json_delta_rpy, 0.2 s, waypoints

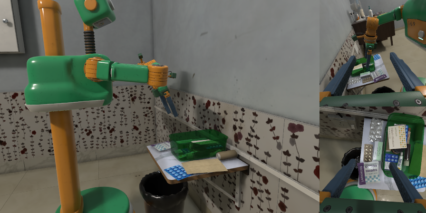R 390 -80 650, 39 -4 -92, 1 -100 5, 80. L 338 160 826, -9 -98 -18, -98 11 -15, 80. Camera 71 -964 858, 28 94 -19, 96 -29 -3

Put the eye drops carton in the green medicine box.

{"right": {"position": {"x": 4.4, "y": -4.3, "z": -4.5}, "rotation": {"roll": -4.3, "pitch": -3.0, "yaw": -0.9}}, "left": {"position": {"x": 0.1, "y": 0.2, "z": 0.0}}}
